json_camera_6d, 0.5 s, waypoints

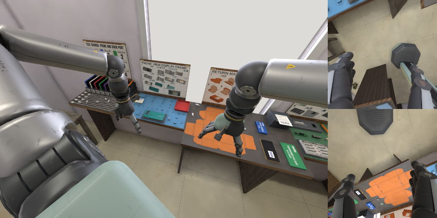R 225 134 506, 0 74 67, -76 -44 49, 126, tips 0 -75 145, 23 74 147, 0 74 147, -23 74 147. L -179 71 652, 0 74 67, 76 44 -49, 126, tips 0 76 145, 23 -74 147, 0 -74 147, -23 -74 147. Base. Head 41 42. Camera 737, 0 -74 -67
{"right": {"position": [0.225, 0.134, 0.506], "rotation": [-0.655, 0.507, -0.560, -0.756, -0.439, 0.486], "gripper": 0.126, "thumb": [0.000, -0.075, 0.145], "index": [0.023, 0.074, 0.147], "middle": [0.000, 0.074, 0.147], "ring": [-0.023, 0.074, 0.147]}, "left": {"position": [-0.179, 0.071, 0.652], "rotation": [0.655, -0.507, 0.560, 0.755, 0.440, -0.486], "gripper": 0.126, "thumb": [0.000, 0.076, 0.145], "index": [0.023, -0.074, 0.147], "middle": [0.000, -0.074, 0.147], "ring": [-0.023, -0.074, 0.147]}, "base": [0.000, 0.000, 0.000], "head": [0.714, 0.735]}

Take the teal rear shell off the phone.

{"right": {"position": [0.225, 0.134, 0.507], "rotation": [-0.655, 0.508, -0.559, -0.756, -0.440, 0.486], "gripper": 0.126, "thumb": [0.000, -0.075, 0.145], "index": [0.023, 0.074, 0.147], "middle": [0.000, 0.074, 0.147], "ring": [-0.023, 0.074, 0.147]}, "left": {"position": [-0.179, 0.072, 0.652], "rotation": [0.655, -0.508, 0.559, 0.755, 0.440, -0.485], "gripper": 0.126, "thumb": [0.000, 0.076, 0.145], "index": [0.023, -0.074, 0.147], "middle": [0.000, -0.074, 0.147], "ring": [-0.023, -0.074, 0.147]}, "base": [0.032, 0.038, 0.044], "head": [0.714, 0.735]}
